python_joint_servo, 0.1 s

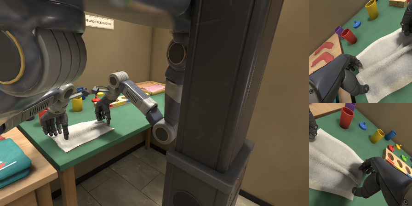R joints 7 14 -13 105 1 -88 9, 472 -161 38, -12 4 -99, 99 -1 -12, 58, tips 15 10 125, 21 83 126, 4 84 126, -13 84 122, -27 86 109. L joints 29 50 -86 99 24 -83 65, 470 42 40, -11 -4 -99, -99 1 11, 59, tips 15 -10 124, 21 -84 125, 4 -83 125, -12 -84 122, -28 -86 109. Torso joints 573. Base. Camera -198 297 417, 58 -74 -33, -77 -63 7
right.servo_j([0.116, 0.237, -0.235, 1.837, 0.017, -1.539, 0.159])
right.gripper.move(0.058)
right.move_thumb(0.015, 0.010, 0.125)
right.move_index(0.021, 0.083, 0.126)
right.move_middle(0.004, 0.084, 0.126)
right.move_ring(-0.013, 0.084, 0.122)
right.move_little(-0.027, 0.086, 0.109)
left.servo_j([0.514, 0.871, -1.505, 1.732, 0.416, -1.456, 1.139])
left.gripper.move(0.059)
left.move_thumb(0.015, -0.010, 0.124)
left.move_index(0.021, -0.084, 0.125)
left.move_middle(0.004, -0.083, 0.125)
left.move_ring(-0.012, -0.084, 0.122)
left.move_little(-0.028, -0.086, 0.109)
torso.move(0.573)
base.move(0.000, 0.000, 0.000)

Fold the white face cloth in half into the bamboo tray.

right.servo_j([0.110, 0.308, -0.230, 1.803, 0.038, -1.619, 0.167])
right.move_thumb(0.015, 0.011, 0.125)
left.servo_j([0.478, 0.909, -1.443, 1.697, 0.498, -1.490, 1.104])
left.gripper.move(0.058)
left.move_middle(0.004, -0.084, 0.125)
